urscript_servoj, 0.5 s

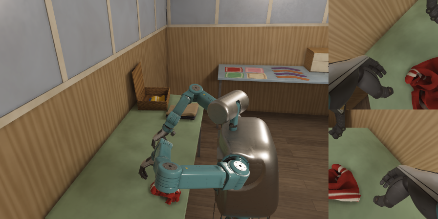R joints 126 36 -113 118 76 -68 81, 490 -123 182, -14 -1 -99, 99 7 -14, 36, tips 15 21 124, 21 72 125, 4 72 125. L joints 118 34 -106 117 70 -74 87, 492 108 168, -12 0 -99, -99 1 12, 42, tips 15 -19 125, 21 -75 126, 4 -76 125. Torso joints 253. Base. Camera 177 1078 1040, 21 -88 -43, -98 -22 -3
servoj([2.1970, 0.6337, -1.9688, 2.0556, 1.3243, -1.1848, 1.4128]) # right
rq_move(158) # right
set_thumb([0.015, 0.021, 0.124]) # right
set_index([0.021, 0.072, 0.125]) # right
set_middle([0.004, 0.072, 0.125]) # right
servoj([2.0621, 0.6003, -1.8566, 2.0493, 1.2241, -1.2985, 1.5146]) # left
rq_move(144) # left
set_thumb([0.015, -0.019, 0.125]) # left
set_index([0.021, -0.075, 0.126]) # left
set_middle([0.004, -0.076, 0.125]) # left
set_torso([0.253])
set_base([0.000, 0.000, 0.0000])

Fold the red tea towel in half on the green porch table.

servoj([2.1285, 0.6796, -2.0045, 2.0442, 1.2511, -1.0891, 1.2873]) # right
set_index([0.022, 0.072, 0.125]) # right
servoj([1.9632, 0.5052, -1.9249, 2.0067, 1.0716, -1.2448, 1.6248]) # left
rq_move(143) # left
set_thumb([0.015, -0.018, 0.125]) # left
set_index([0.021, -0.076, 0.125]) # left
